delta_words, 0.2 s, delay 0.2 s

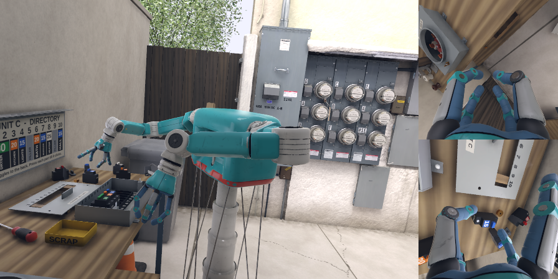R -544 394 1332, -40 91 -12, -76 -26 59, 55, tips 0 -34 123, 96 0 109, 0 34 123, -92 0 112. L -136 337 674, -32 90 -28, 0 29 96, 27, tips 0 21 123, 21 0 123, 0 -20 123, -21 0 123. Base. Camera 521, 1 17 99, 100 -9 0

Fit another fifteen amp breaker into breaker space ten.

R left 64 up 2 away 95 tipnear 5 cw 11 tipright 5 open 1i500500500m500500500r496500496 L right 0 open 1t500501499i500500500m500500500r500500500 B500500500
